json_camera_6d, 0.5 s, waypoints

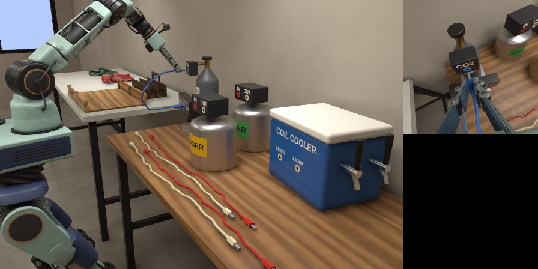R -116 -311 1642, 61 69 39, 26 29 -92, 15. Base. Camera 542, -1 -95 -32
{"arm": {"position": [-0.116, -0.311, 1.642], "rotation": [0.747, -0.665, 0.003, 0.264, 0.292, -0.919], "gripper": 0.015}, "base": [0.000, 0.000, 0.000]}

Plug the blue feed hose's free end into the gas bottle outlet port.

{"arm": {"position": [-0.105, -0.313, 1.645], "rotation": [0.747, -0.665, 0.003, 0.264, 0.293, -0.919], "gripper": 0.000}, "base": [0.000, 0.000, 0.000]}
